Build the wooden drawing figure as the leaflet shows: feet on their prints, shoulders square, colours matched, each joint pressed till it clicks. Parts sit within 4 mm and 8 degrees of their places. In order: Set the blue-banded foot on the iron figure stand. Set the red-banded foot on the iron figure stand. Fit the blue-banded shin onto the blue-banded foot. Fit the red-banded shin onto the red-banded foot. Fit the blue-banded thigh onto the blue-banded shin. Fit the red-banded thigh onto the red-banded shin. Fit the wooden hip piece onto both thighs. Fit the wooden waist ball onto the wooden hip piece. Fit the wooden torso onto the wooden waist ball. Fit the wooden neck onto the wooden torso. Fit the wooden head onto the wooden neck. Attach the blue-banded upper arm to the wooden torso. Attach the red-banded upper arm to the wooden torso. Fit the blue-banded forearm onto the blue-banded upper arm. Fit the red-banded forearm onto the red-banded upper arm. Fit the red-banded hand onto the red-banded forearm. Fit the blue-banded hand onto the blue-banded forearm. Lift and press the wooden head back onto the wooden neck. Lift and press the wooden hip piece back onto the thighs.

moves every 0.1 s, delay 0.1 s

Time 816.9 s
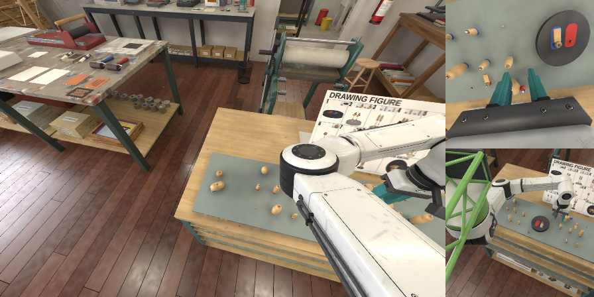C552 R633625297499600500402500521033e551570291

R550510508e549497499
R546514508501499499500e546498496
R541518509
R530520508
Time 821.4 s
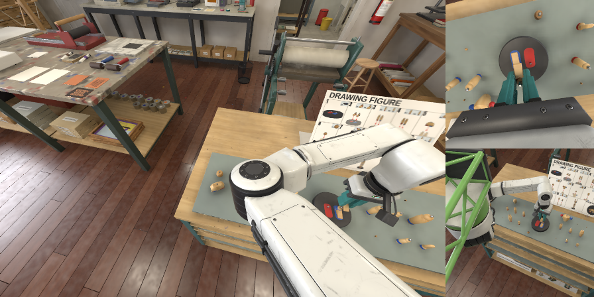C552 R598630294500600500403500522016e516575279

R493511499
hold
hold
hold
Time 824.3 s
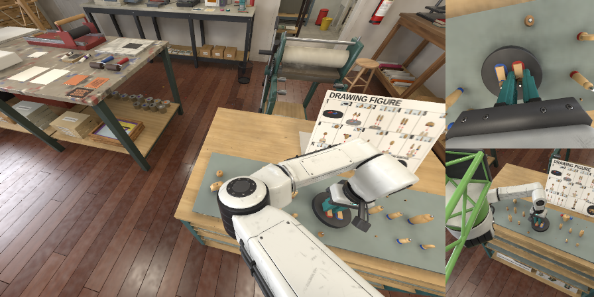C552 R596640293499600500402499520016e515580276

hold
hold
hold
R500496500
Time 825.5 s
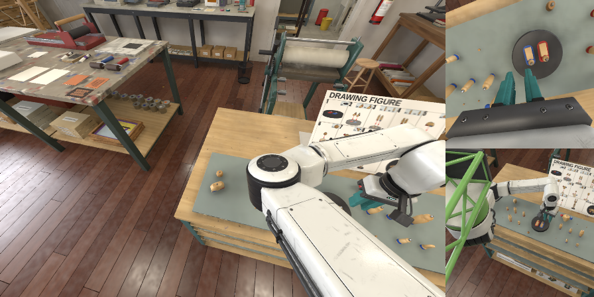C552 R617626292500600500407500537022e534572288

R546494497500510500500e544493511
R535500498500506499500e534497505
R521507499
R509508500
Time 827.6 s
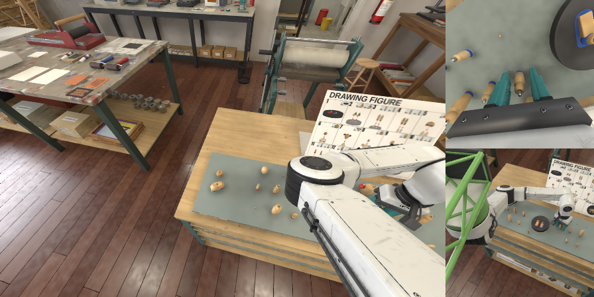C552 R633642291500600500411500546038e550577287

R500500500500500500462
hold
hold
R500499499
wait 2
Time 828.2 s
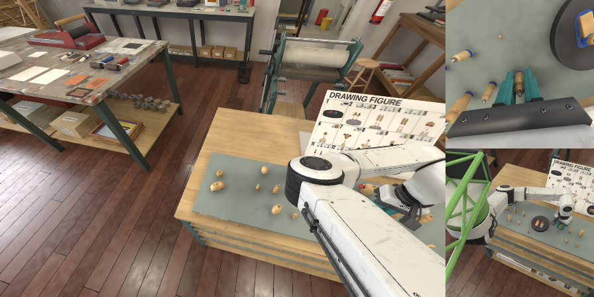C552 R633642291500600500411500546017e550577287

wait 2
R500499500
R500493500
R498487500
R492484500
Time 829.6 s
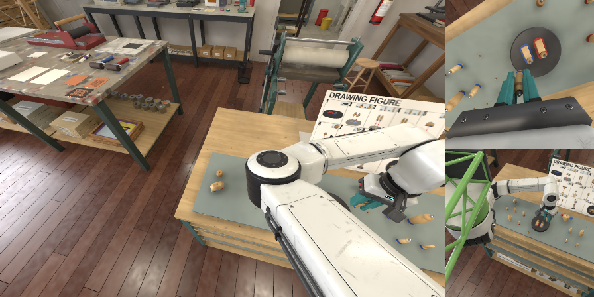C552 R608625293500600500411500546017e524570286

R490504501
hold
hold
hold
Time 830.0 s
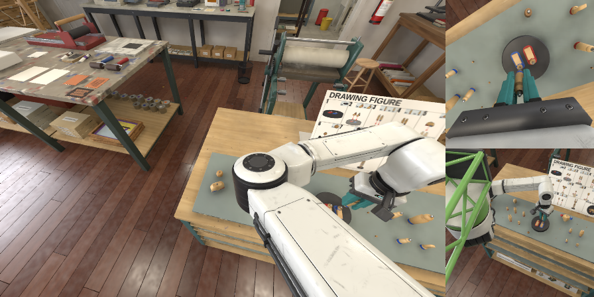C552 R604626293500600500411500546017e522571285

R499506499
R499511499
R499511500
R500508500
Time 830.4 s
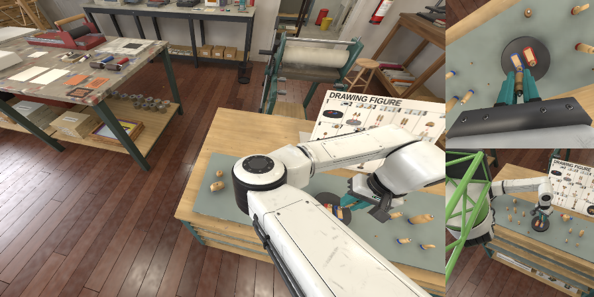C552 R603629293500600500411500546017e521572284

R500507500
R500507500
R500506500
R500505500
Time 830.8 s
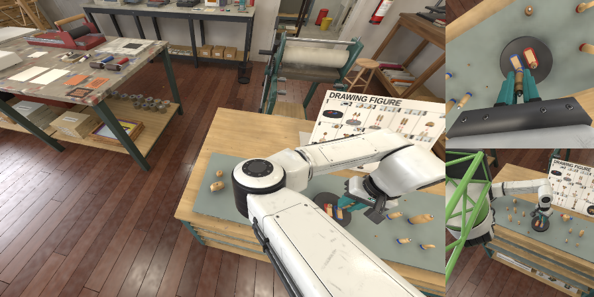C552 R604632293500600500411500546017e521574283

R499504500
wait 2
R500501499
R500499499
R500498500
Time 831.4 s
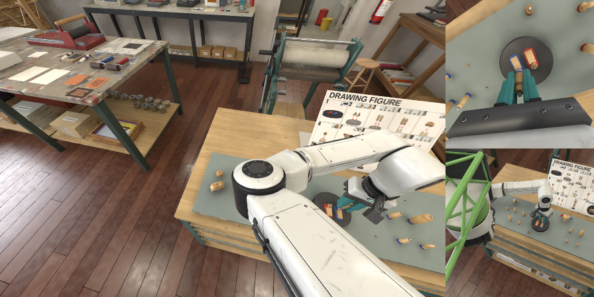C552 R604632293500600500411500546017e522574283

hold
hold
R500498500500500500521
hold
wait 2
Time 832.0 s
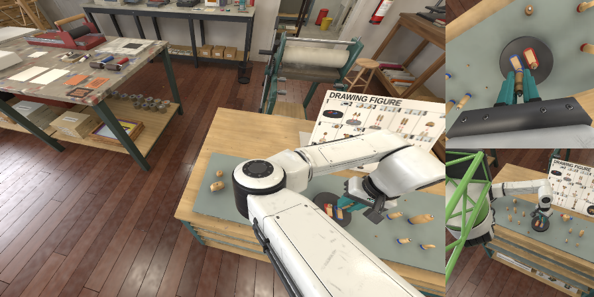C552 R604632293500600500411500546024e522574283

hold
R500500499
R500495499
R500487500
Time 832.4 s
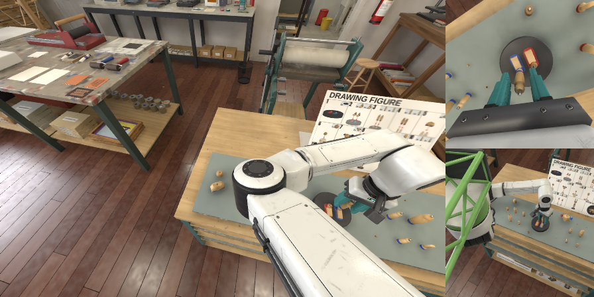C552 R604631293500600500411500546038e522573283

R500477500e500486507
R499467500
R492466502500502500500
R482473506499505500500
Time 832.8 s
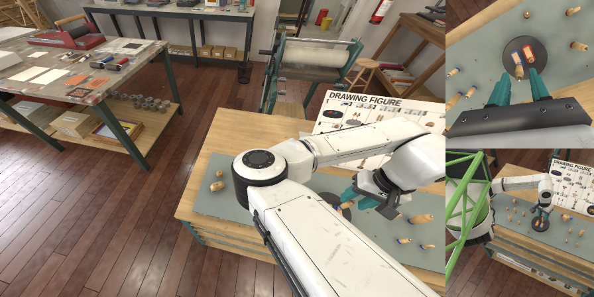C552 R602619293500600500412500547038e520567286

R468484510500509501500
R457495514500513500500
R451504516500517500500e457491479
R451510517500519500500e459491477
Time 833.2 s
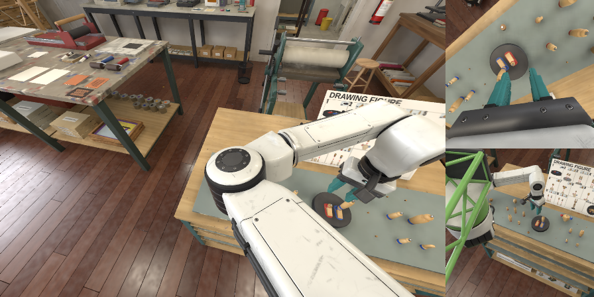C552 R586616299500600500422500563038e506563280

R451513517500519500500e463492476
R449513517501518500500
R450512516501516500500
R454512515500512500500
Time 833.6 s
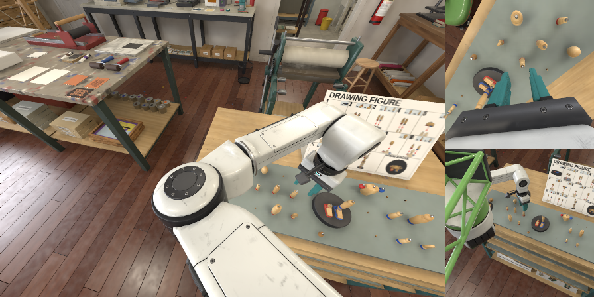C552 R565621306500600500441500581038e490560269

R464513513500507500500
R477513508500503501500
R490510503
R497505501
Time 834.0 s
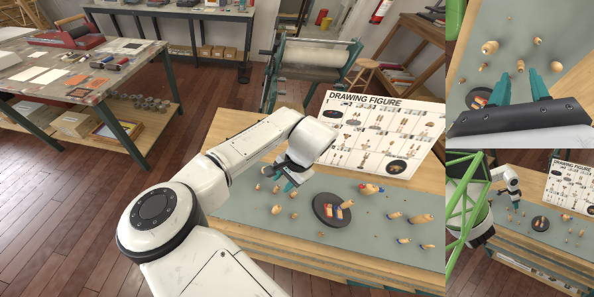C552 R554627309500600500447500585038e486561263

hold
hold
hold
R500507499
R500515499e501505499
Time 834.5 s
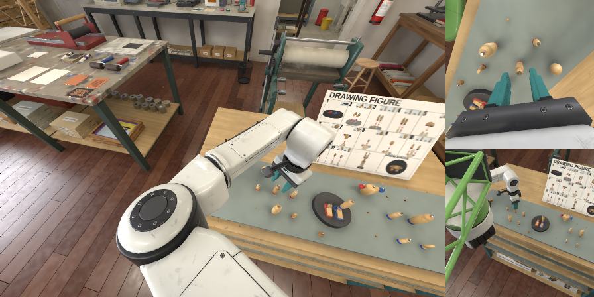C552 R553627310500600500447500585038e486562263

R500521500e502508498
R500522501e503510498
R501521500e502510497
R501518500
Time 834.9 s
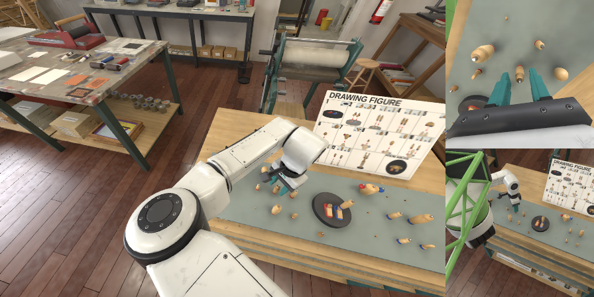C552 R553636310500600500446500584038e487566262

R500514499
R500509500
R500504500
hold
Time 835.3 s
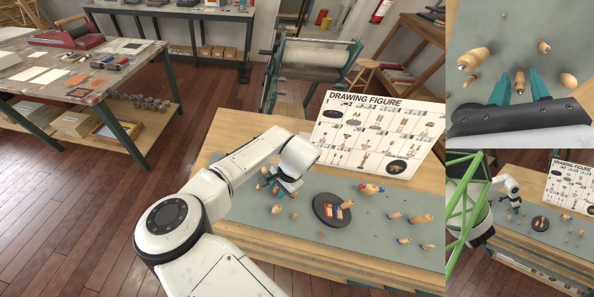C552 R554642309500600500447500585038e488568262

hold
hold
R500500500500501500462
hold
hold
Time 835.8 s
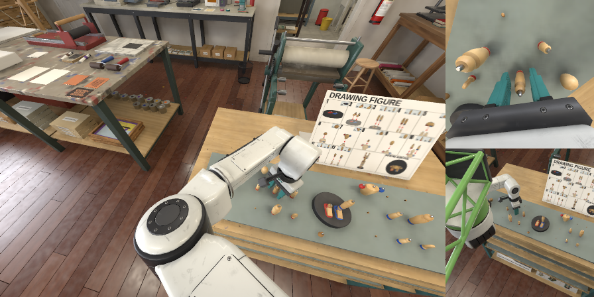C552 R554642309500600500447500585038e488568262

R500499500
hold
hold
hold
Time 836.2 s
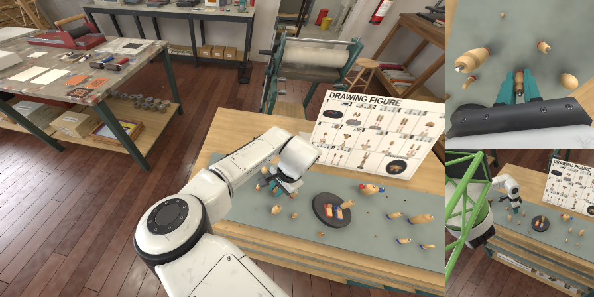C552 R554642309500600500447500585017e488568262

hold
R500496499
R500488499
R504481494500501500500
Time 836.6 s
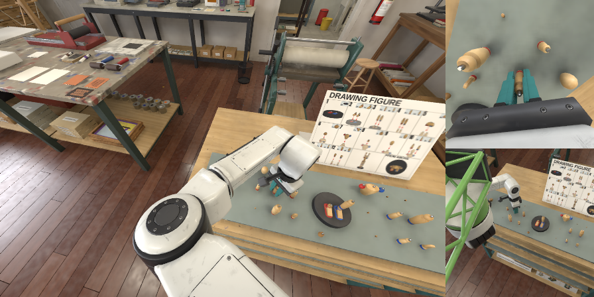C552 R554640309500600500447500585017e487567262

R511477486500505500500
R520476478500509500500
R529476474500514500500
R535480476500517500500e514490520
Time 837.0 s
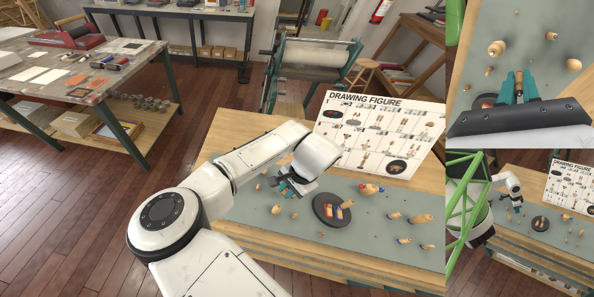C552 R562630301500600501458499591017e488563265

R538486483500519500500e520491525
R542491489499519500500
R548493493499518500500
R549496495500515500500
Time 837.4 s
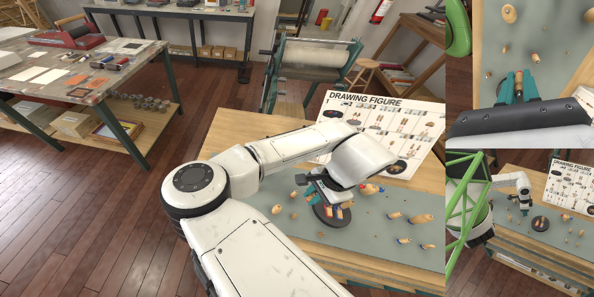C552 R580625296500600500485500599017e500561276

R545497496501511500500
R535500497500507499500
R523505497e520502510
R511506499500501500500e510501505
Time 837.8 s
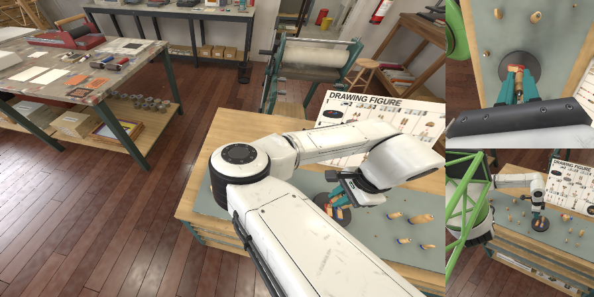C552 R595625294500600500496500600017e513562284

hold
hold
R500500500
hold
R500503500500500499500
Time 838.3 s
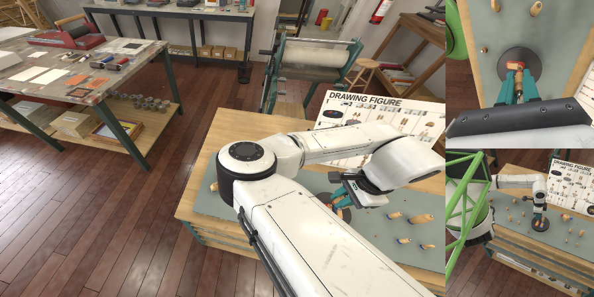C552 R596626294500600500497500600017e514562285

R501507500
R501510500499500499500
R501509500
R500507500
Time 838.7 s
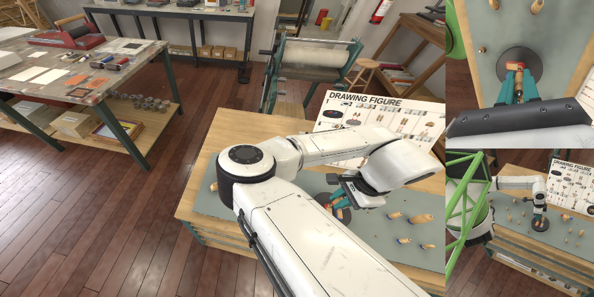C552 R596629294501600499497501600017e514565284

R500506499
R500506500
R500506500
R500505500
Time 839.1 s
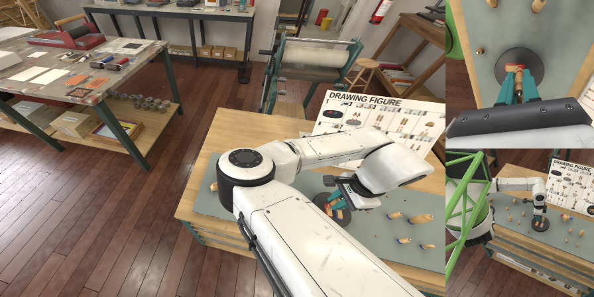C552 R596632294501600499497501600017e514566283

hold
hold
R500501499
R500499499
R500498499
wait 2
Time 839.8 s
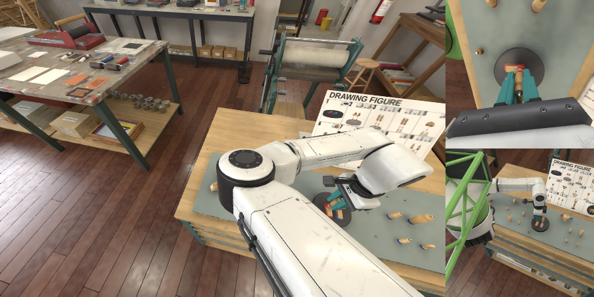C552 R596632294501600500496500600017e514566283

R500498499500500500527
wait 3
R500498500
hold
hold
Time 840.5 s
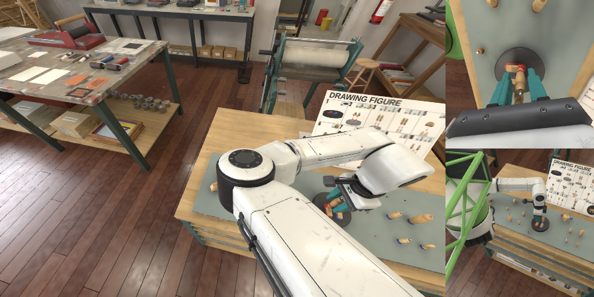C552 R596632294501600500497500600042e514566283

hold
R500496500
R500489500
R500479500
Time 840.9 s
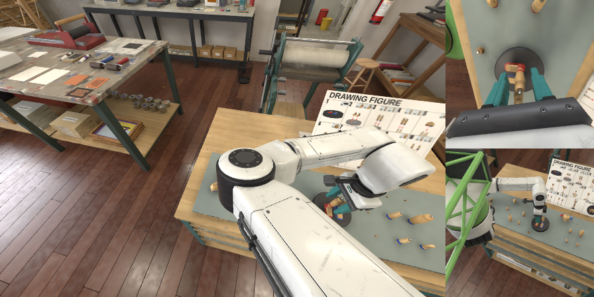C552 R596630294501600500497500600044e514565284

R500470499
R505469498e503483508
R512474498500501500500e511484511
R524483496500502500500
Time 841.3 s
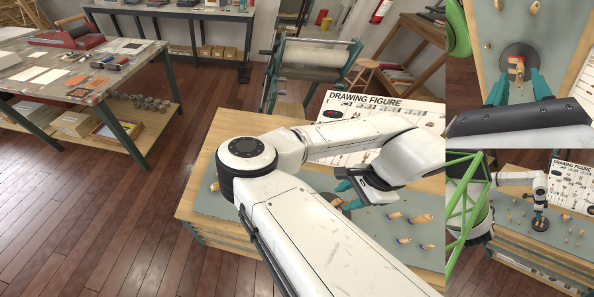C552 R598618294501600500497500600044e515559287

R537491493500504500500
R547498491500505501500
R551502491500506500500
R551505492500506500500e551499511
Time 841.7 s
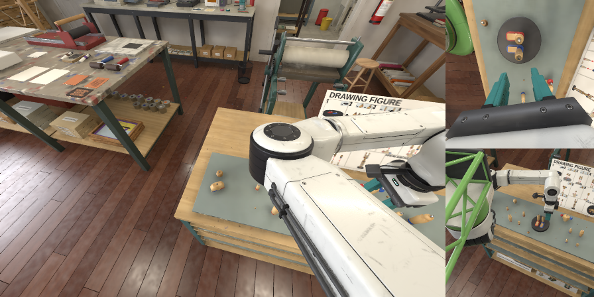C552 R616616291500600500504500600044e534559293

R551506492500507500500
R551507492501508500500
R551507491501507499500
R551506492501506499500
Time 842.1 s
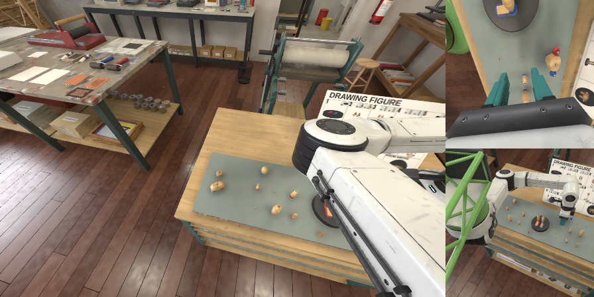C552 R638619287500600500514500599044e556559295

R551506492500506500500e551498495
R548506492500505500500e549497493
R543506493e542498491
R533507495501502499500
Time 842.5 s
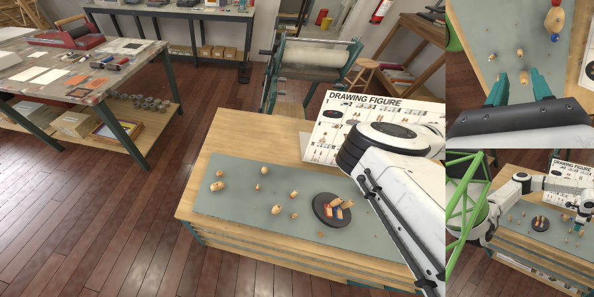C552 R659622284500600500521500598044e577558292

R520509498
R509509499
hold
hold
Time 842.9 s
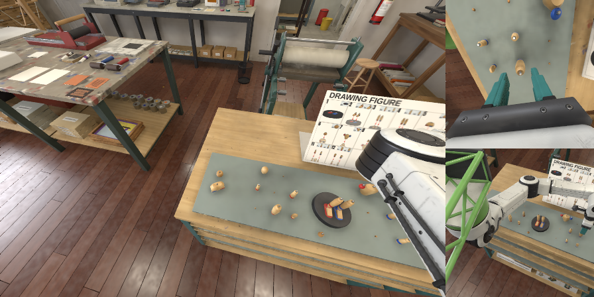C552 R664625283500600500522500597044e582560290

hold
R500507500
R500516500
R500522500
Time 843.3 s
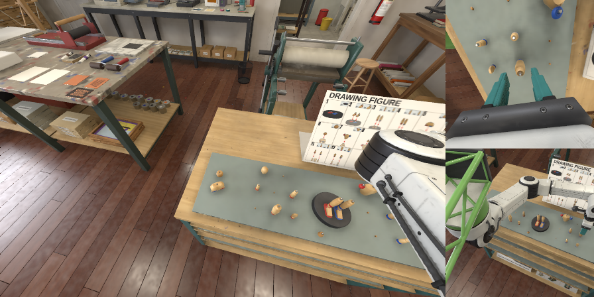C552 R664628283500600501522499598044e582562289

R500522500
R500521500
R500519500500499500500
R500514500
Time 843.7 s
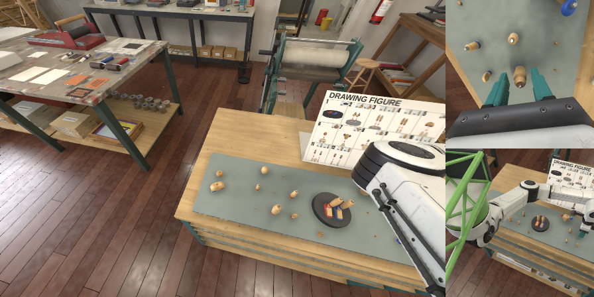C552 R664637283500600500522500598044e583566287

R500509500500500500500
R500504500
hold
hold
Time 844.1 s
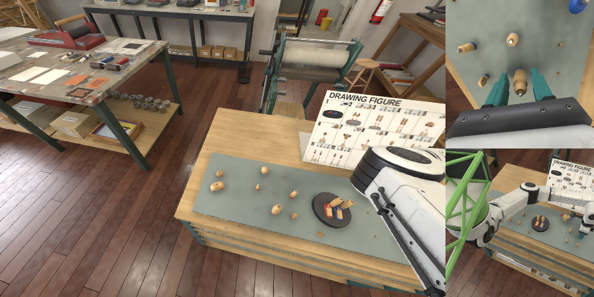C552 R664640283500600500522500598044e583568287

hold
R500499500500500500460
R500500500500500500460
R500500500500500500460
R500500500500500500460
hold
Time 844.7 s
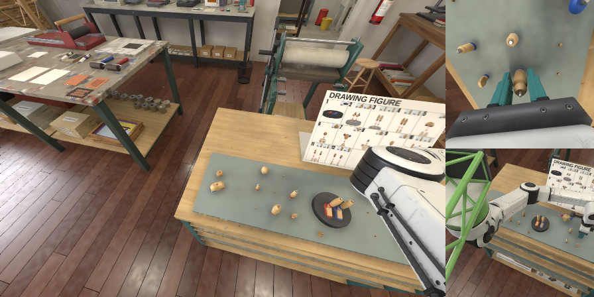C552 R664640283500600500522500598024e583568287

hold
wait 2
R500495500
R500487500e499492504
R494476500e494487508
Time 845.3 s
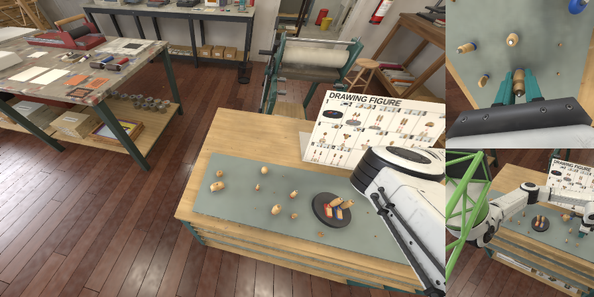C552 R664639283500600500522500598022e583566287

R484466500e483484512
R472463501e471484514
R461466503e461487514
R453471505e454488513
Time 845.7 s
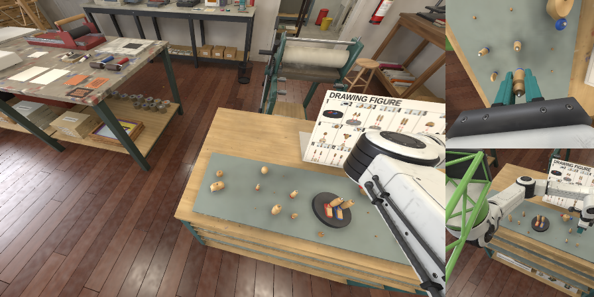C552 R656625284501600501522499598022e571560293

R449477507e450490510
R447482509e448492506
R446485509e447494502
R446485509e446493499
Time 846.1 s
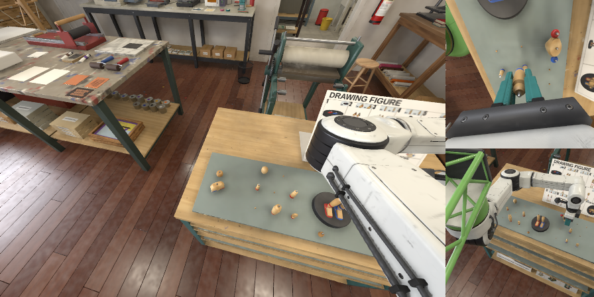C552 R634616287501600501522499598022e549556296

R446484510e446491496
R449485509e449491493
R454488508
R465493506
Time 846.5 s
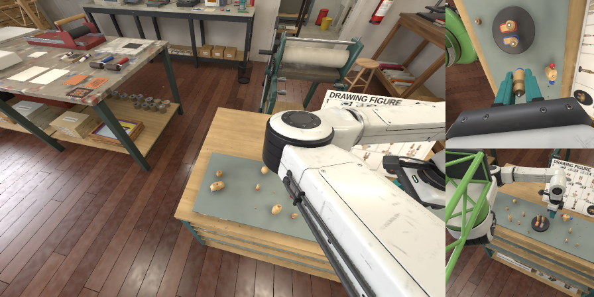C552 R612609291501600500522499598022e527553293

R478500504
R489504502
hold
R499500500
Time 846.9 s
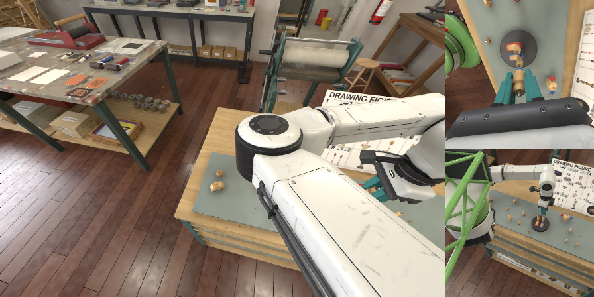C552 R604609293500600500522500598022e521553291

hold
hold
R500505500
R500510500499500500500
R500511500
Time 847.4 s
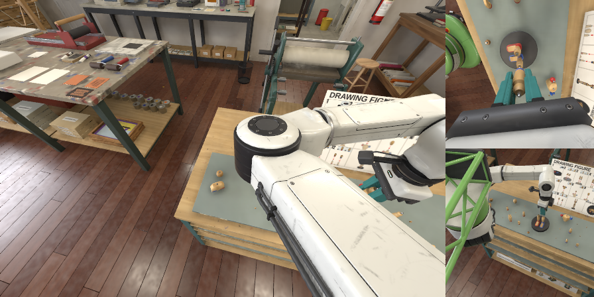C552 R604611293500600500522500598022e521554291

R500509500
R500507499
R500506500
R501505500
